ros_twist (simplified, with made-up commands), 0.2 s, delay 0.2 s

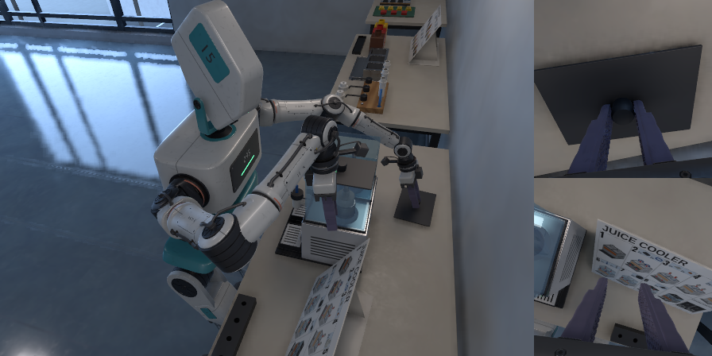R 423 -120 1121, 15 3 -99, 19 -98 0, 42. L 661 422 749, 35 -4 -94, 11 99 0, 29. Base. Camera 535 -789 1809, -30 71 -63, 94 34 -6

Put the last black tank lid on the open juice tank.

right_twist: {linear: {x: 0.000, y: 0.000, z: 0.000}, angular: {x: 0.00, y: 0.00, z: 0.00}}
right_gripper: {position: 0.042}
left_twist: {linear: {x: -0.004, y: 0.000, z: 0.100}, angular: {x: 0.00, y: 0.00, z: 0.00}}
left_gripper: {position: 0.000}
cmd_vel: {linear: {x: 0.000, y: 0.000}, angular: {z: 0.00}}
